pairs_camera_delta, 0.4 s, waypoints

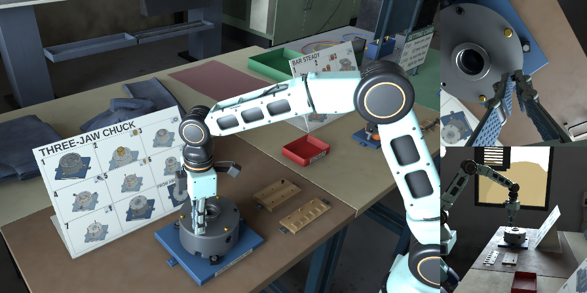R -52 192 939, -3 84 54, 32 52 -79, 8. Camera 805, 3 -83 -55

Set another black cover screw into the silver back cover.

position x=+0 y=+1 z=+1 rotation rx=-1.2 ry=+44.2 rz=+28.7 grip=-7
